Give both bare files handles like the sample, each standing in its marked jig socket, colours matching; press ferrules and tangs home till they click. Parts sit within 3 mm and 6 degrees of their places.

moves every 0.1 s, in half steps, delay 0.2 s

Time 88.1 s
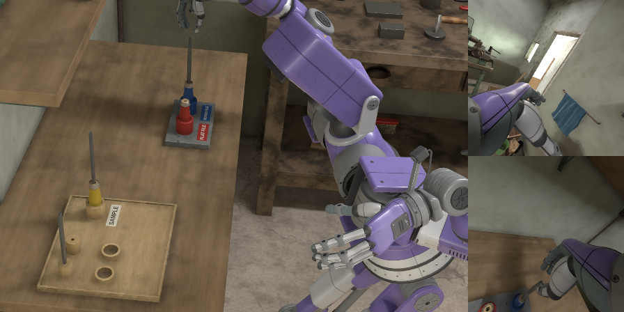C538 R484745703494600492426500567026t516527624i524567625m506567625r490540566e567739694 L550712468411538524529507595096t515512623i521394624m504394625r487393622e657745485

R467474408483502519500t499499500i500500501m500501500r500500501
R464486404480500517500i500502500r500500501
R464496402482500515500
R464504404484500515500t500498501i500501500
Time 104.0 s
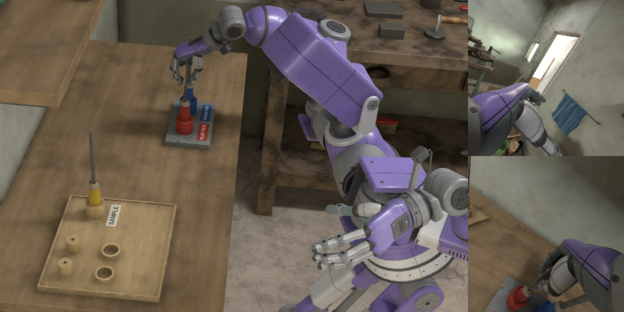C538 R483777682493600502401493512016t514531624i524560625m506561625r490542558e582746694 L550712467411538524529507595096t515512623i521394624m504394625r487393622e657745485

R500492500
R500478500r500500502e494504501
R498456500e488506502
R498436500e476498502
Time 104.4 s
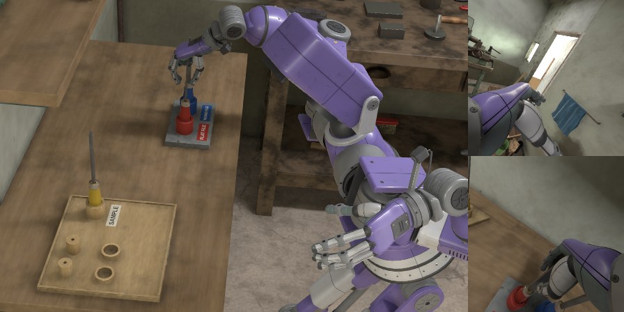C538 R483776682493600502401493512023t515527624i524566625m506566625r490540565e582746694 L550712467411538524529507595096t515512623i521394624m504394625r487393622e657745485

R500422500e472494502
R500420500e464492502
R500422498
R501430494
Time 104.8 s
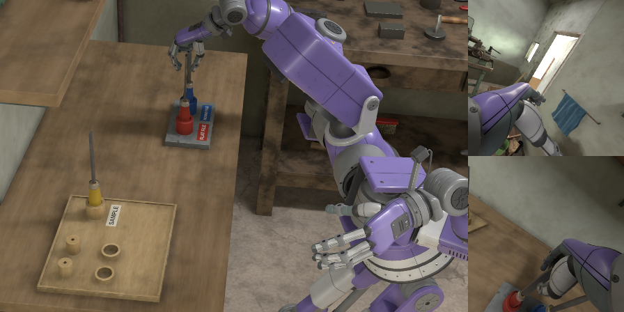C538 R483763682493600502401492512023t515527624i524566625m506566625r490540566e578746694 L550712467411538524529507595096t515512623i521394624m504394625r487393622e657745485

R507448481496504501500
R513462470490508502500t500497500i500503500m500504500
R513474468482514503500t500491500i500509500m500509500
R513484470476518504500t500491500i500509500m500509500
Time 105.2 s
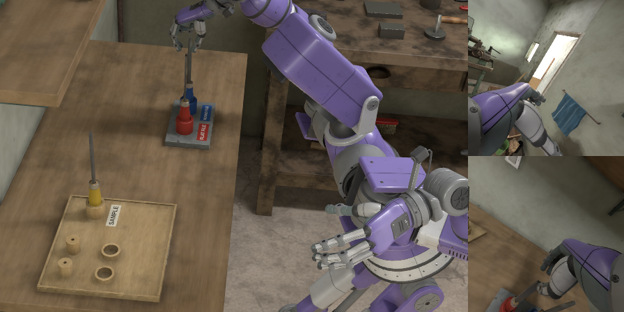C538 R484748680492600501401492513023t515527624i524566625m506566625r490540566e570744694 L550712467411538524529507595096t515512623i521394624m504394625r487393622e657745485

R513490470472522502500
R513492470472522502500
R513492470472522504500
R514494471472522504500
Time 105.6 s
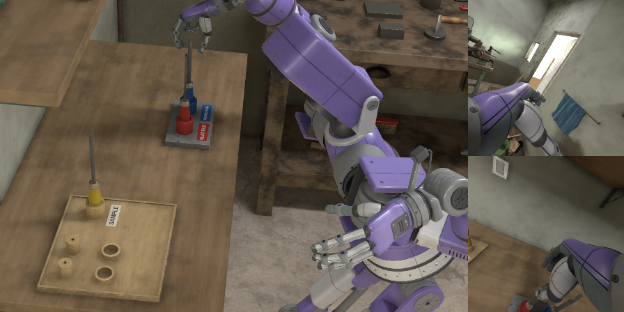C538 R486744672489598486404493528041t515519624i524575625m506575625r490540566e571744694 L550712467411538524529507595096t515512623i521394624m504394625r487393622e657745485

R512496474476518504500
R511496478480514503500e508510501
R506498485486510502500
R503500491492506501500
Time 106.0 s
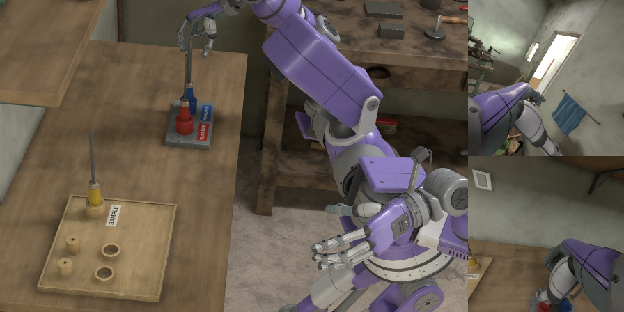C538 R489743665482593469410497543042t515518624i524575625m506575625r490540566e574745694 L550712467411538524529507595096t515512623i521394624m504394625r487393622e657745485

R501500496496504499500
hold
hold
hold
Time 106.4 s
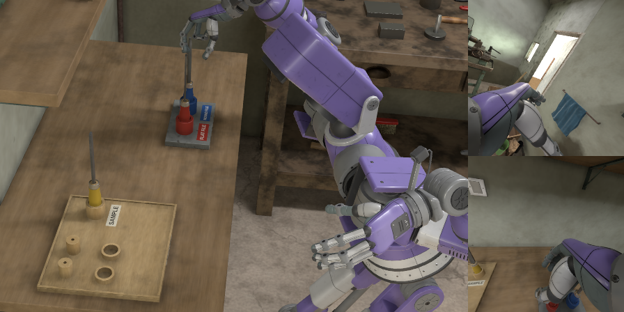C538 R490742663480591463413500549042t515518624i524575625m506575625r490540566e575746694 L550712467411538524529507595096t515512623i521394624m504394625r487393622e657745485

hold
hold
hold
hold
